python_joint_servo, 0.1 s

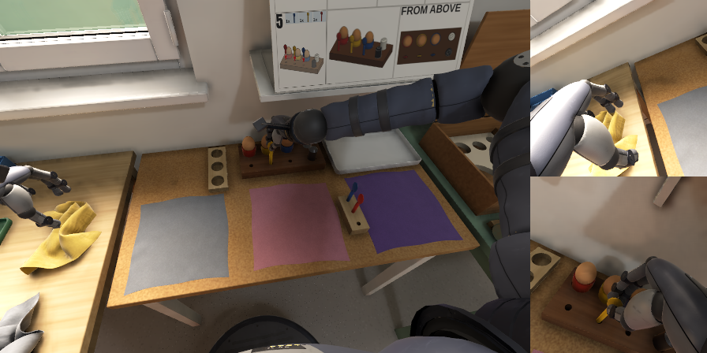R joints 99 37 -123 103 -145 44 -74, 615 -120 121, 15 22 -96, 99 -5 14, 2, tips 16 37 124, 24 55 125, 7 52 126, -10 43 56, -22 42 51. L joints 79 95 -80 133 65 -58 59, 430 350 213, 3 -17 -98, -98 -17 0, 65, tips 15 -7 124, 24 -87 125, 6 -87 125, -10 -40 66, -21 -39 59. Torso joints 665. Base. Head -10 52. Camera 124 -13 609, 61 -11 -79, -17 -98 0
right.servo_j([1.725, 0.640, -2.142, 1.793, -2.523, 0.771, -1.290])
right.gripper.move(0.002)
right.move_thumb(0.016, 0.037, 0.124)
right.move_index(0.024, 0.055, 0.125)
right.move_middle(0.007, 0.052, 0.126)
right.move_ring(-0.010, 0.043, 0.056)
right.move_little(-0.022, 0.042, 0.051)
left.servo_j([1.381, 1.657, -1.402, 2.321, 1.139, -1.016, 1.028])
left.gripper.move(0.065)
left.move_thumb(0.015, -0.007, 0.124)
left.move_index(0.024, -0.087, 0.125)
left.move_middle(0.006, -0.087, 0.125)
left.move_ring(-0.010, -0.040, 0.066)
left.move_little(-0.021, -0.039, 0.059)
torso.move(0.665)
base.move(0.000, 0.000, 0.000)
head.move(-0.174, 0.908)

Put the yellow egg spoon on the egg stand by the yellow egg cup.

right.servo_j([1.718, 0.633, -2.146, 1.774, -2.506, 0.756, -1.301])
right.gripper.move(0.000)
right.move_thumb(0.016, 0.048, 0.121)
right.move_index(0.023, 0.049, 0.123)
right.move_middle(0.006, 0.045, 0.122)
right.move_ring(-0.011, 0.043, 0.056)
left.gripper.move(0.066)
left.move_thumb(0.015, -0.006, 0.125)
left.move_index(0.023, -0.087, 0.125)
